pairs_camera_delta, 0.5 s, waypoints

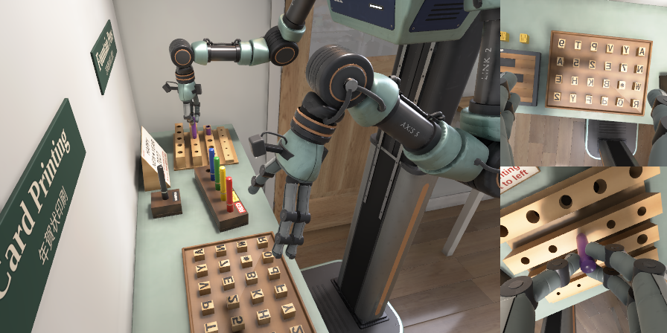R -201 -163 1130, 3 77 64, 13 -64 76, 3, tips 0 -11 144, 12 10 146, -12 8 146. L 30 77 520, -36 83 43, -29 -54 79, 126, tips 0 75 145, 12 -74 147, -12 -74 147. Base. Camera 625, 0 -83 -56

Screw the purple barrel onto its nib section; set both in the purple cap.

R: position x=+3 y=-1 z=+2 rotation rx=-0.1 ry=-57.1 rz=-39.0 grip=-3 thumb thumb_x=+0 thumb_y=+15 thumb_z=-7 index index_x=+0 index_y=-13 index_z=-6 middle middle_x=+0 middle_y=-15 middle_z=-7 | L: position x=+0 y=+0 z=+0 | base forward=+0 left=+0 turn_left=+0.0
